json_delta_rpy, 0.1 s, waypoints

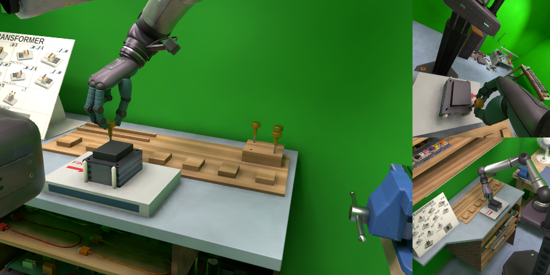R 488 66 132, -4 3 -100, -88 47 4, 17, tips 15 32 124, 23 64 125, 6 63 125, -10 43 56, -22 42 51. Base. Camera -103 -341 361, 89 29 -34, 33 -94 6

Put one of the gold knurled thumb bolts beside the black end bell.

{"arm": {"position": {"x": 0.0, "y": 0.0, "z": -6.0}, "grip": 0.02, "thumb": {"thumb_x": 2.1, "thumb_y": 22.0, "thumb_z": -8.0}, "index": {"index_x": -1.7, "index_y": -11.8, "index_z": -3.8}, "middle": {"middle_x": -0.2, "middle_y": -10.9, "middle_z": -4.3}, "ring": {"ring_x": 0.6, "ring_y": -1.3, "ring_z": 0.3}, "little": {"little_x": 0.4, "little_y": 0.0, "little_z": 0.0}}, "base": {"forward": -0.5, "left": -0.6, "turn_left": 0.0}}
